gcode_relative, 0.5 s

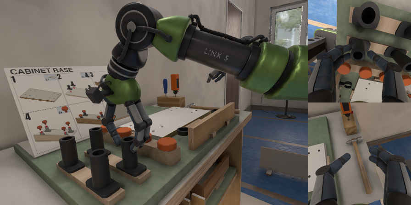R 540 -357 1007, 68 -20 -71, -22 -97 6, 43, tips 0 -31 145, 12 30 146, -12 30 146. L 449 378 927, -4 0 -100, 99 14 -4, 37, tips 0 27 145, 12 -27 147, -12 -27 147. Base. Camera 168 610 1077, 63 -75 -18, -77 -64 -6

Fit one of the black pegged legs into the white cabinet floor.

T1 G91 G1 X0.0 Y0.0 Z0.0 A0.0 B0.0 C0.0 S44.0
T2 G91 G1 X-0.2 Y-0.6 Z10.3 A0.0 B0.0 C0.0 S12.7
T2 M100 (thumb) 0.0 -7.3 -0.5
T2 M100 (index) 0.0 4.4 0.0
T2 M100 (middle) 0.0 5.6 0.0
